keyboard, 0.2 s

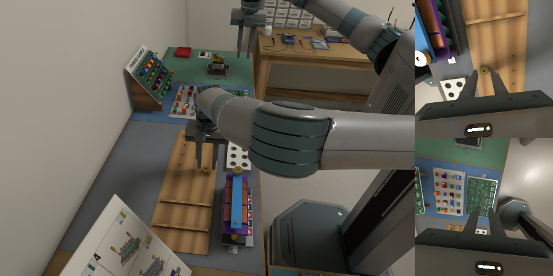R 159 434 1000, -1 100 -1, 99 1 -11, 28. L 16 632 576, 0 100 0, -99 0 10, 37. Base. Camera 669, 2 67 75, 100 -3 0

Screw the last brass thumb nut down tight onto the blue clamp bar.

L> a1 f2
